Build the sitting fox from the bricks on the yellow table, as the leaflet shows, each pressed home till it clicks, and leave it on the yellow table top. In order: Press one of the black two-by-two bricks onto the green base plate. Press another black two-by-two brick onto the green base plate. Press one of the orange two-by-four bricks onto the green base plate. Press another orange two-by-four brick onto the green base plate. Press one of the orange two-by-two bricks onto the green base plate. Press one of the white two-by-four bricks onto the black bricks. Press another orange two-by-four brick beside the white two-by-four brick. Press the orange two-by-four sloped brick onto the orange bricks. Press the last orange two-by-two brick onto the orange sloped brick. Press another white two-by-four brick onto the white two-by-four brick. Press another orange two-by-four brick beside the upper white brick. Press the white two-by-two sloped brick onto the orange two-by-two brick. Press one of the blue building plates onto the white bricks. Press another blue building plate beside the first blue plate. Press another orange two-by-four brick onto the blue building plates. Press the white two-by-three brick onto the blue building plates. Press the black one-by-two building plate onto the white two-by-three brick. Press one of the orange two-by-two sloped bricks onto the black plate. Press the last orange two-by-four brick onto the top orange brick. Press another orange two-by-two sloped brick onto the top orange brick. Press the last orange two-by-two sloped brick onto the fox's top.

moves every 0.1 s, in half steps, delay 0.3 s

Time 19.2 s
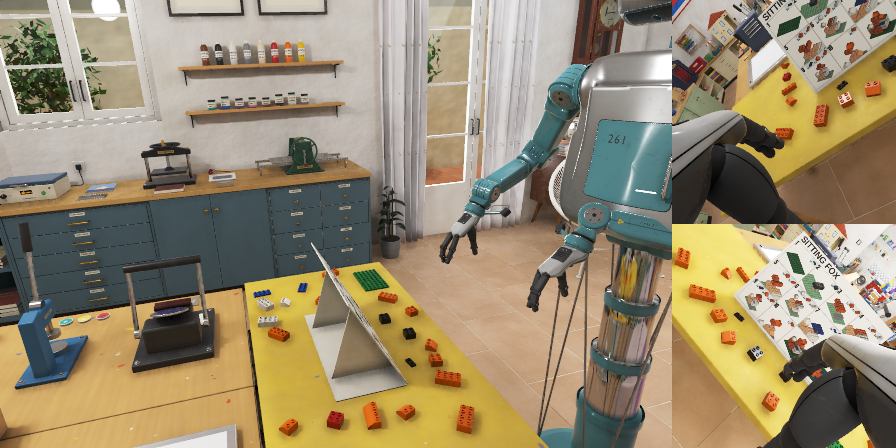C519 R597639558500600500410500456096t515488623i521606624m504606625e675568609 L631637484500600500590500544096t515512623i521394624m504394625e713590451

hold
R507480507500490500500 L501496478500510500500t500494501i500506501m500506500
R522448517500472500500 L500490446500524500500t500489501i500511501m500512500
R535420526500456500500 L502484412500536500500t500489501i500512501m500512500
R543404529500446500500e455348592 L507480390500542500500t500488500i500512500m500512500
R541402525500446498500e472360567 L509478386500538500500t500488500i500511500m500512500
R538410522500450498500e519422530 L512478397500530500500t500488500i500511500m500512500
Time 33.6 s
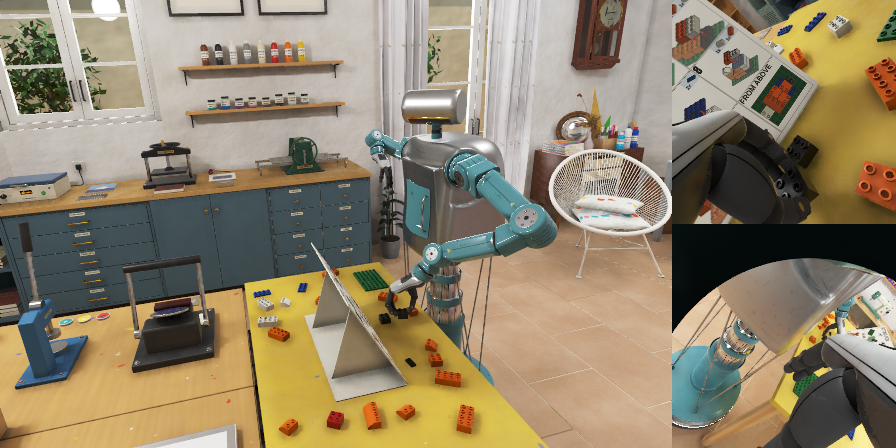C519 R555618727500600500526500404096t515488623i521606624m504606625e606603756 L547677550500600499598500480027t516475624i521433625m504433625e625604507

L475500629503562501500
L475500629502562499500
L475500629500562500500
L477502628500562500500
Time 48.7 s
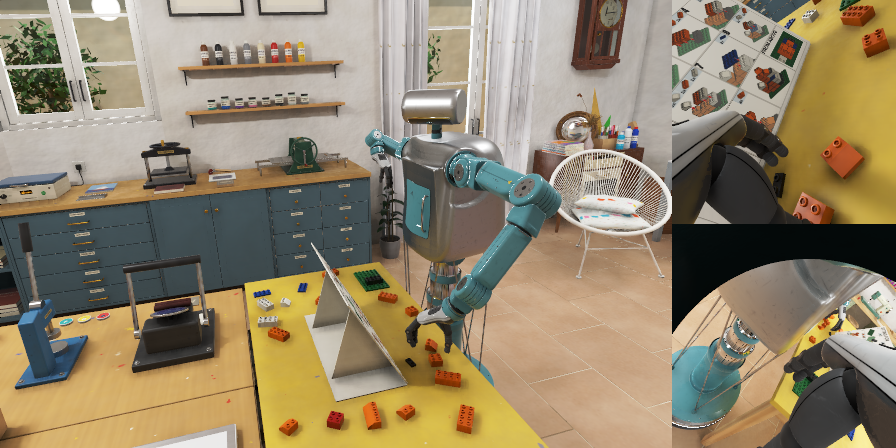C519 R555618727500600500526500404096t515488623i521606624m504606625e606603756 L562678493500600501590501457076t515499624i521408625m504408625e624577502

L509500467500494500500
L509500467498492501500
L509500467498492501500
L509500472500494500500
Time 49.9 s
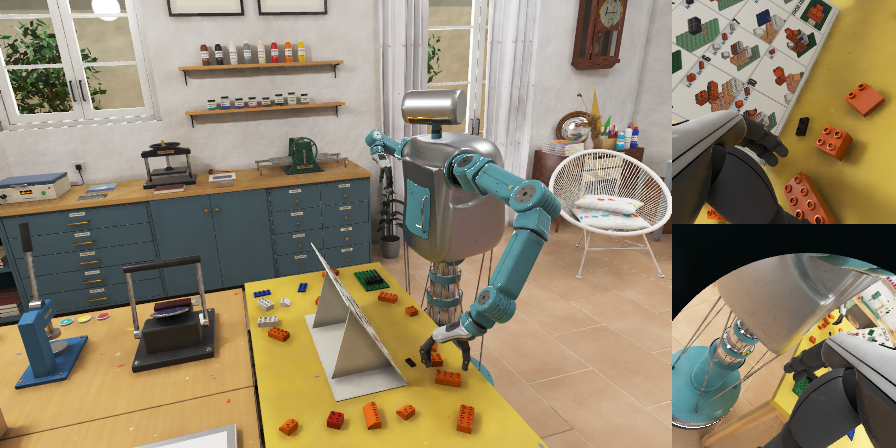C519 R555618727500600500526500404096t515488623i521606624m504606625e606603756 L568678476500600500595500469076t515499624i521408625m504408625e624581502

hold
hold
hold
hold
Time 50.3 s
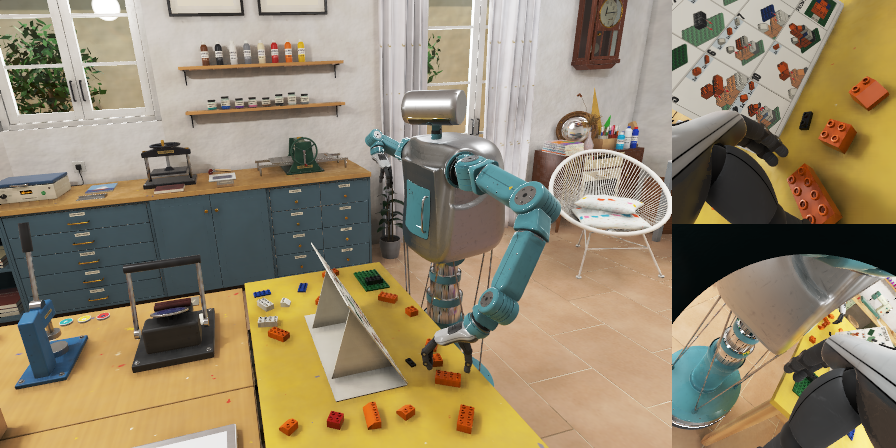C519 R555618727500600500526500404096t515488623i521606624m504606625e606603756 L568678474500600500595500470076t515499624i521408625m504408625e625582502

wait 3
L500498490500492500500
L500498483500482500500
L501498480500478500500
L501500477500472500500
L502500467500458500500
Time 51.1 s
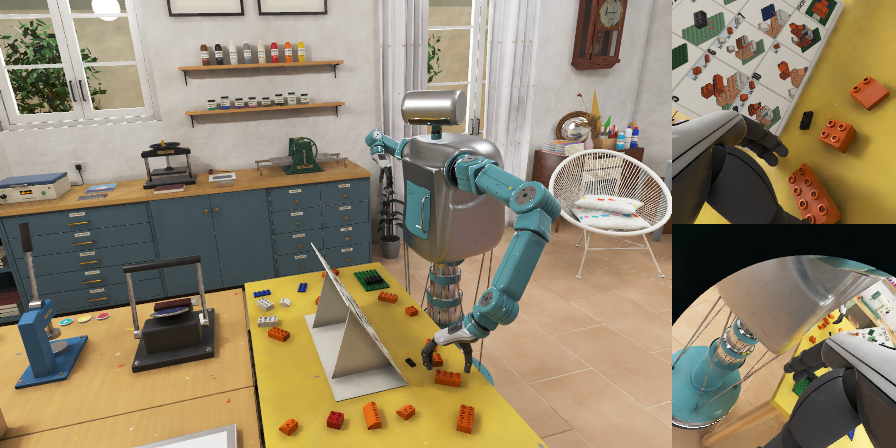C519 R555618727500600500526500404096t515488623i521606624m504606625e606603756 L568677473500600500597500474076t515499624i521408625m504408625e625581502

L501500456500444500500
L503500449500436500500
L502500447500436500500
L501500453500440500500
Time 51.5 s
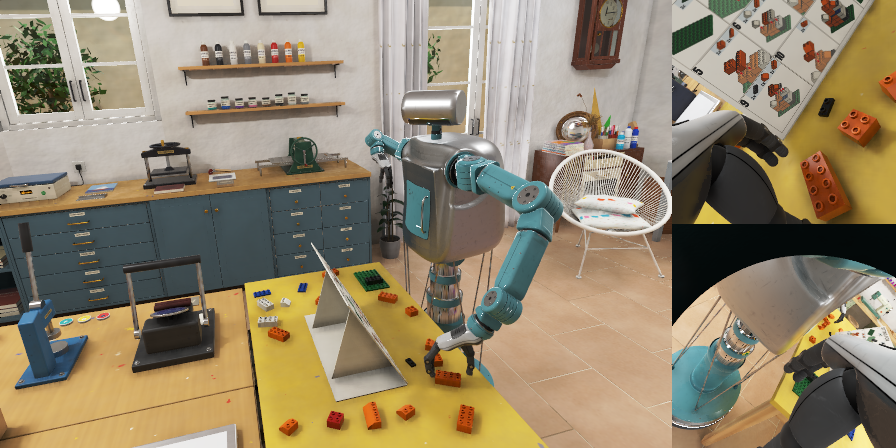C519 R555618727500600500526500404096t515488623i521606624m504606625e606603756 L568677467500600501600500499076t515499624i521408625m504408625e627581503

L502502457500446500500
L502502464497454499500
L501500473497464499500
L500500478500470500500
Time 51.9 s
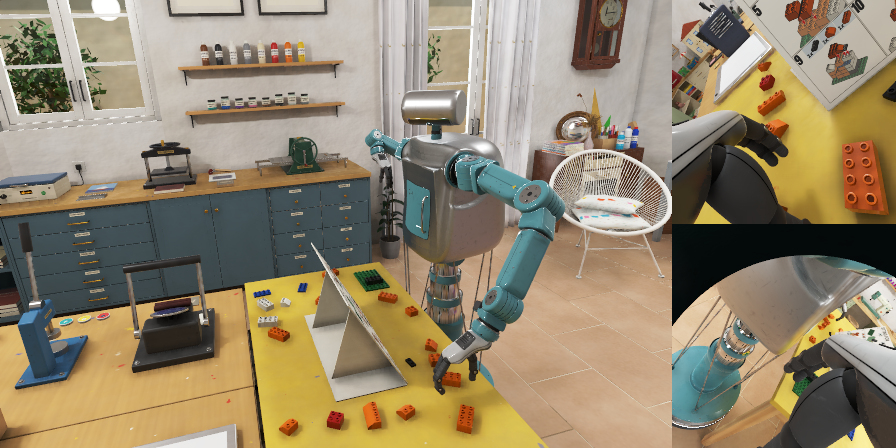C519 R555618727500600500526500404096t515488623i521606624m504606625e606603756 L569677457500600501590499543076t515499624i521408625m504408625e627581502

L501502477500472500500
L501502477500472500500
L502500474500468500500
L502500467500462500500
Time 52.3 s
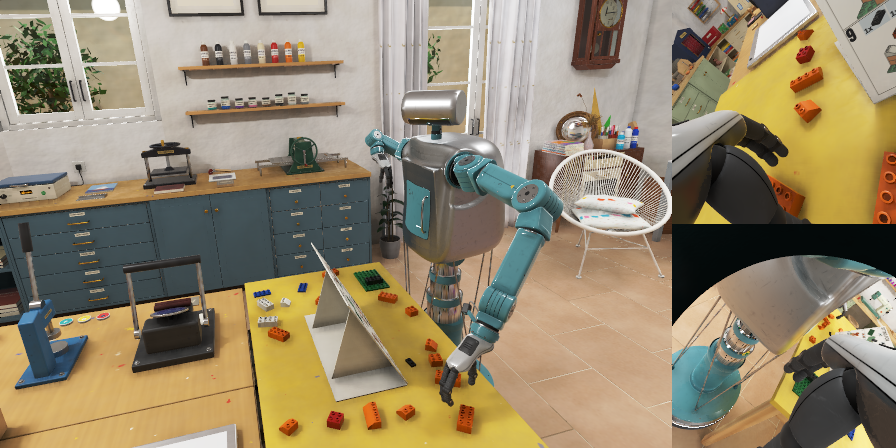C519 R555618727500600500526500404096t515488623i521606624m504606625e606603756 L569677451500600501575500566076t515499624i521408625m504408625e625581502

L501498463497458499500
L501498463497458499500
L502498467498462501500
L501500480498474501500
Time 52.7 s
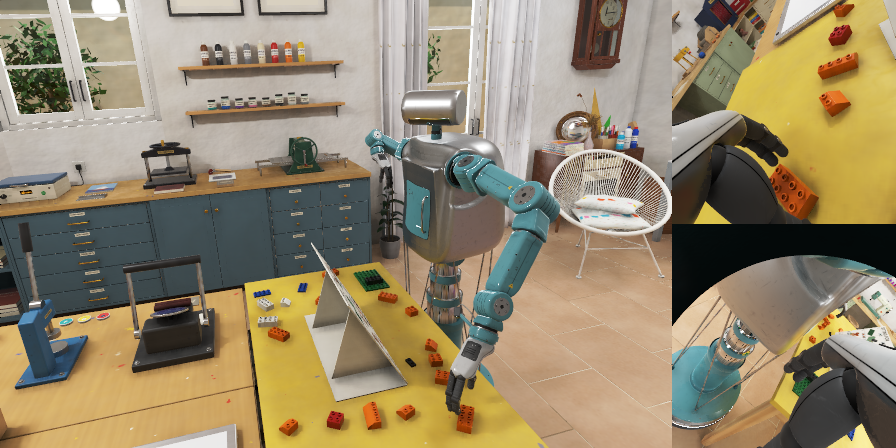C519 R555618727500600500526500404096t515488623i521606624m504606625e606603756 L569678446500600501559499580076t515499624i521408625m504408625e623582502

L499500491500488500500
hold
hold
hold
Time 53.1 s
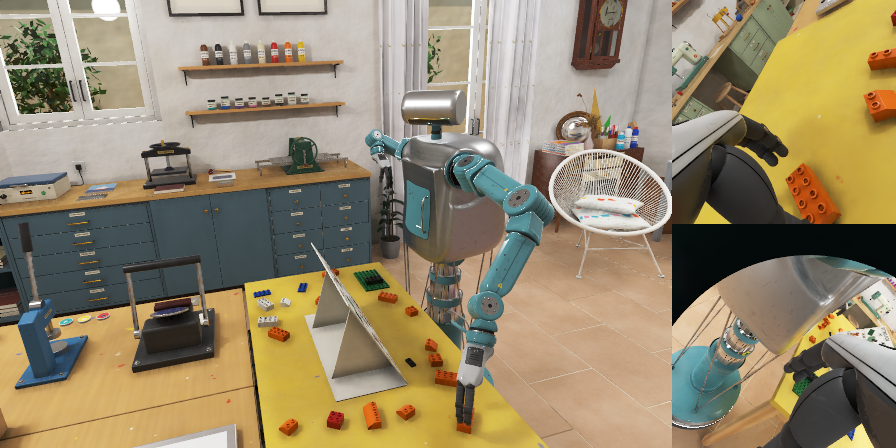C519 R555618727500600500526500404096t515488623i521606624m504606625e606603756 L569678440499600500540500592076t515499624i521408625m504408625e620583501

hold
L501516502499500498500
L503532501
L501538502
L500532500t500495500i500503500m500503500
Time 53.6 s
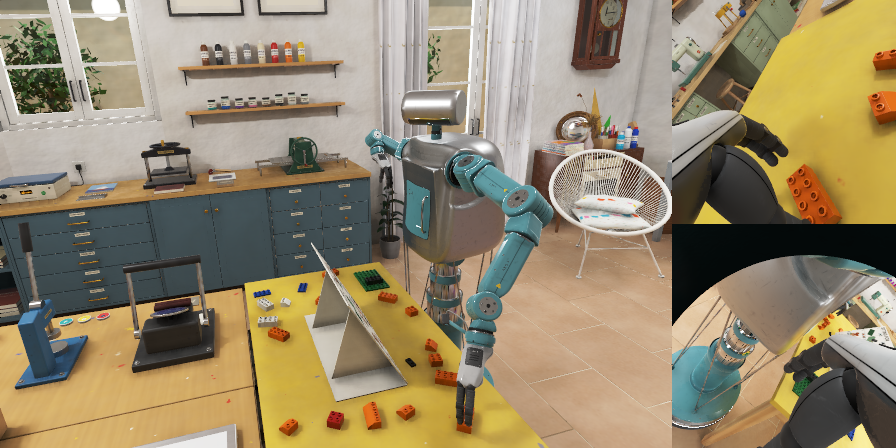C519 R555618727500600500526500404096t515488623i521606624m504606625e606603756 L569678440499600500539500592076t515499624i521408625m504408625e619584501

L500518500t500493500i500505500m500505500
L502506499t500493500i500506500
Lt500494500i500506500m500505500
Lt500495500i500505500m500505500
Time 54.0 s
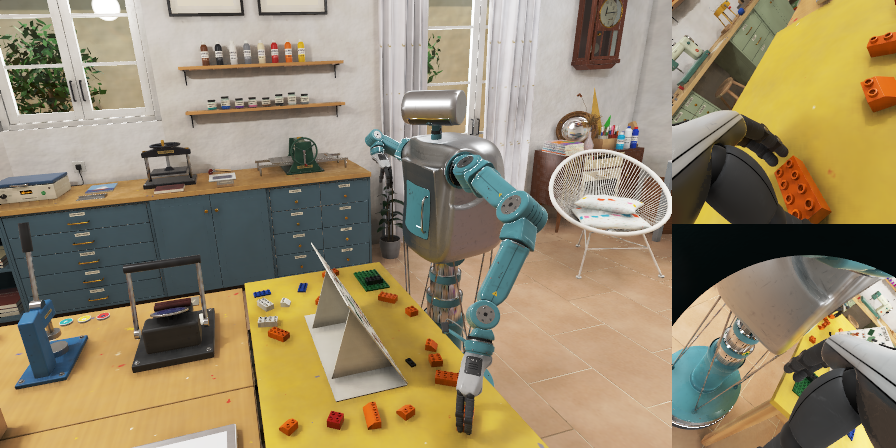C519 R555618727500600500526500404096t515488623i521606624m504606625e606603756 L569685440500600500539500592072t515496624i521409625m504409625e616587501

Lt500495500i500505500m500505500
L499496503t500499500i500501500m501500500
L496474512500506500500t500493500i500504500m500501500
L494454526500516500500t500487500i500507500m500503500
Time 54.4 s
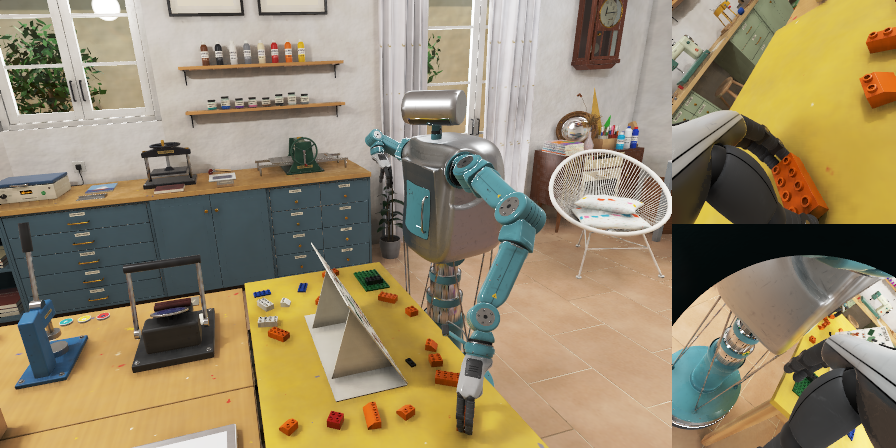C519 R555618727500600500526500404096t515488623i521606624m504606625e606603756 L570685440500600500539500592061t515491624i521415625m504415625e616588501

L488460557500536500500t501484499i500510500m500505499
L482480586500556500500
L478492601500566500500t501485498i500511499m500506499
L478496605500566500500
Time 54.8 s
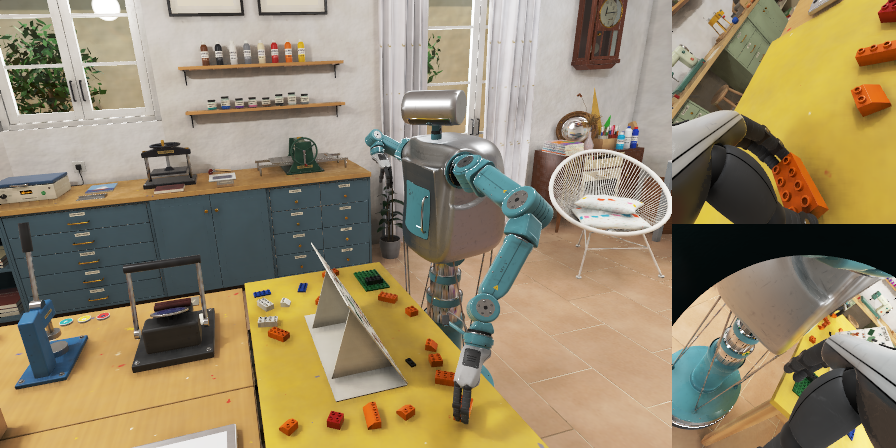C519 R555618727500600500526500404096t515488623i521606624m504606625e606603756 L568678446500600500551500586059t515489624i521416625m504415626e622582501

L478498608503566501500
L479500602503564501500
L485502576501548502500
L490502548500530500500
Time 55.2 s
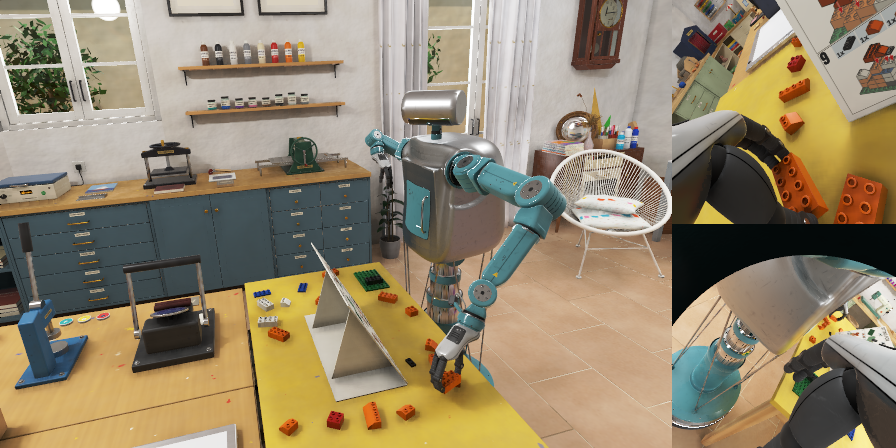C519 R555618727500600500526500404096t515488623i521606624m504606625e606603756 L563676470500600499587500549059t515490624i522416625m504416625e629577503

L494502533502520499500
L494504531503518498500
L496502529503518501500e496498501
Re501500502 L493500529503518501500e500500500
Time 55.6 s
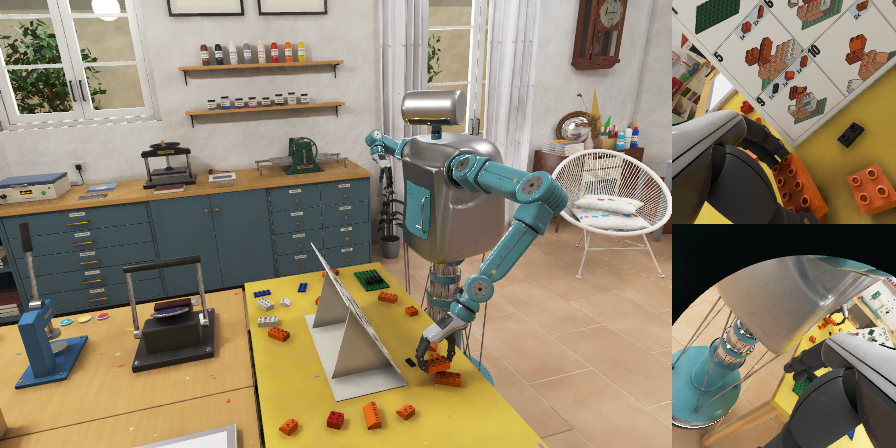C519 R555618727500600500526500404096t515488623i521606624m504606625e606603756 L561676479500600499596501530059t515490624i522416625m504416625e628575503

L494498526503518501500e506506501
L491500540504528499500e508510502
Re497502499 L485498566504544499500e512518504
L480498587504560499500
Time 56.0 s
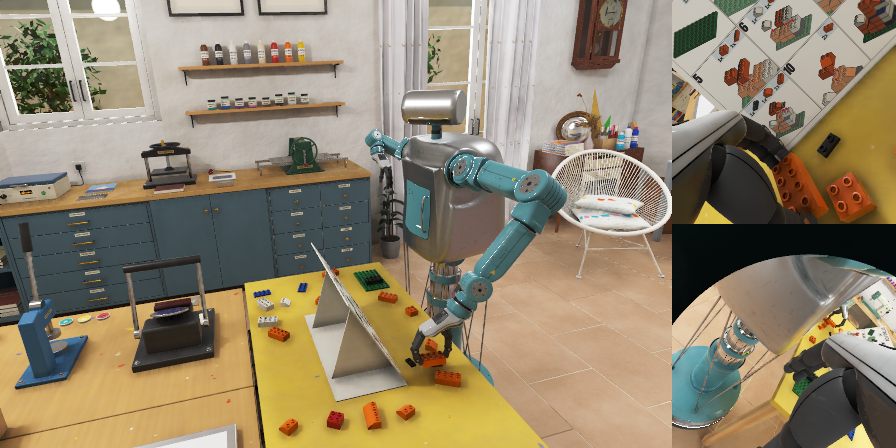C519 R555618727500600500526500404096t515488623i521606624m504606625e606603756 L559677485500600498598501518059t515490624i522416625m504416625e627574503

L473496611504574502500
L472496617502576503500
L476498609501570502500
L478498605500568500500
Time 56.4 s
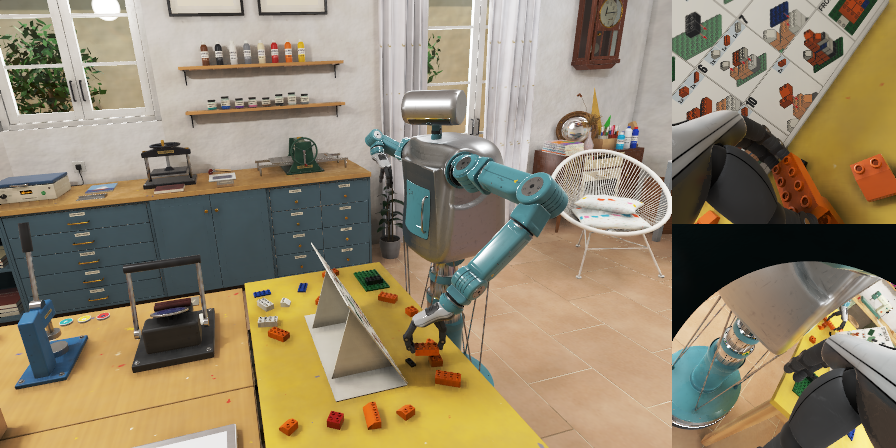C519 R555618727500600500526500404096t515488623i521606624m504606625e606603756 L556676501500600499598500482059t515490624i522416625m504416625e628577503

L477498604500568500500
L477498604502566499500t502484499i499510500
L477498604502566499500
L477498604500566500500
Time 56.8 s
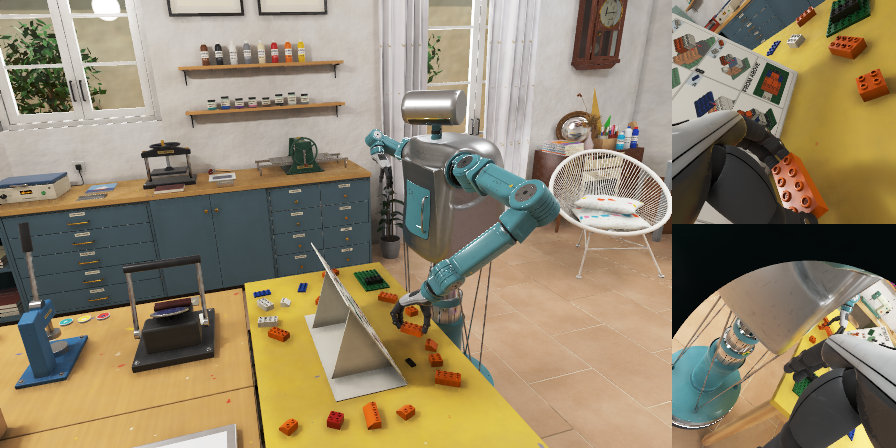C519 R555618727500600500526500404096t515488623i521606624m504606625e606603756 L551676524499600500578500437059t515490624i522416625m504416625e622582501

L477498604500566500500
L477498604500566500500e412538507
L477498604500566500500
L476498602500566500500
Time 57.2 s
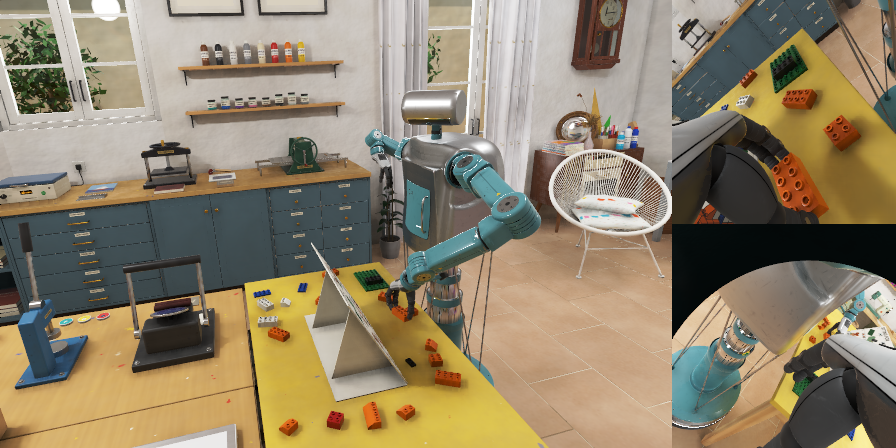C519 R555618727500600500526500404096t515488623i521606624m504606625e606603756 L546676546500600500539500408059t516489624i521416626m504416625e609590501

L477498604502566499500
L475496605502564499500
L477498604500564500500e385528558
L477498604500566500500e382524572
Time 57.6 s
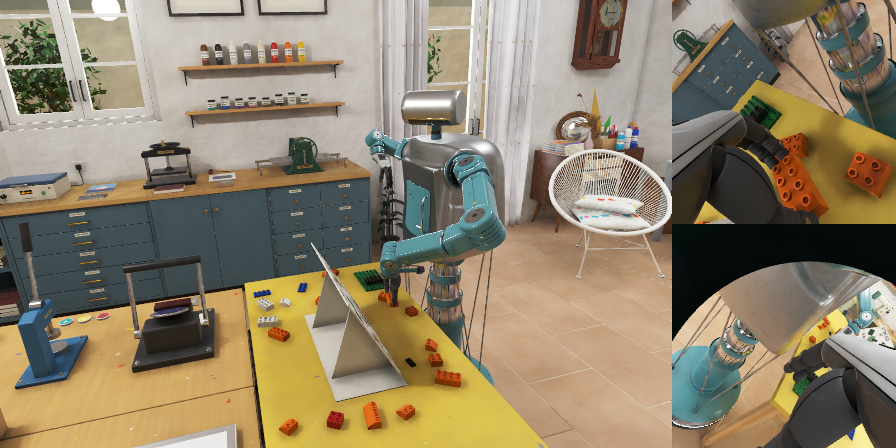C519 R555618727500600500526500404096t515488623i521606624m504606625e605603756 L541675570500600500486500401059t516489624i521416626m504416625e588598506

L477498604500566500500e387522586
L477498604500566500500e393520599
L477496604500566500500e401514610
L478498605500566500500e410512623
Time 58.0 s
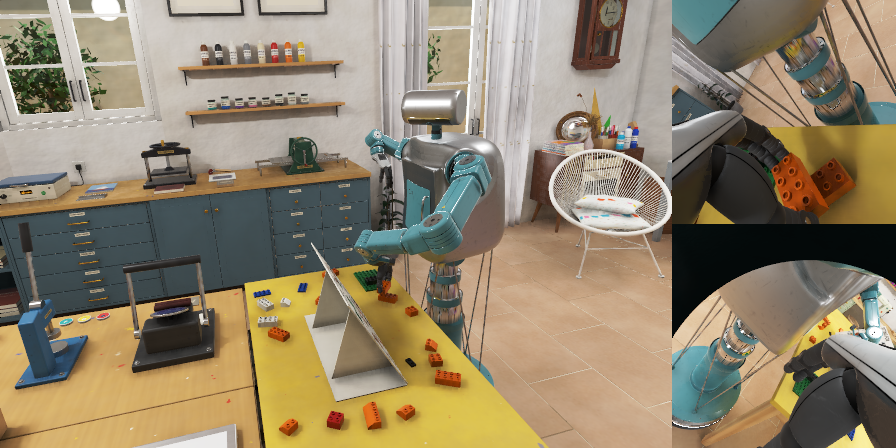C519 R555618727500600500527500404096t515488623i521606624m504606625e606603756 L536675589500600500447500415059t516489624i521416626m504416625e564604520

L478498605501564502500t500485498e423508634
L478500598501560502500
L483506577500548500500
L491514550500532500500
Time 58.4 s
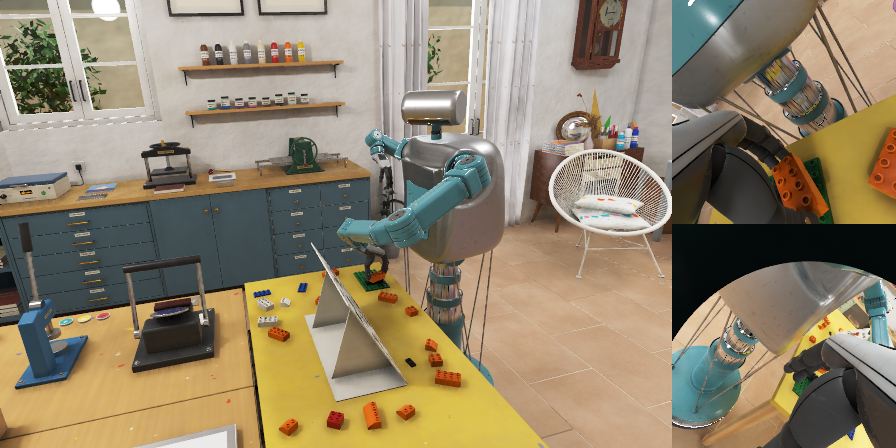C519 R555618727500600500526500404096t515488623i521606624m504606625e605603756 L532675611500600500414501450059t516489624i521416626m504416625e545606546

L496510522
L499504506
hold
L500500500
